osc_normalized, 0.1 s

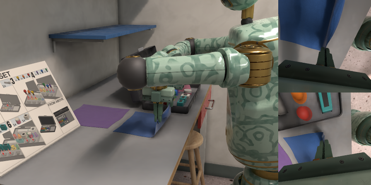R 404 -128 66, 0 -4 -100, -100 0 0, 3. L 407 63 67, 0 1 -100, -100 1 0, 2. Base. Camera 136 1093 469, 31 -91 -27, -95 -31 -1

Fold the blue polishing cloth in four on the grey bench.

[0.048, -0.002, 0.023, -0.010, -0.001, 0.003, 0.90, 0.048, -0.004, 0.024, 0.000, 0.000, 0.000, 1.00, 0.000, 0.000, 0.000]
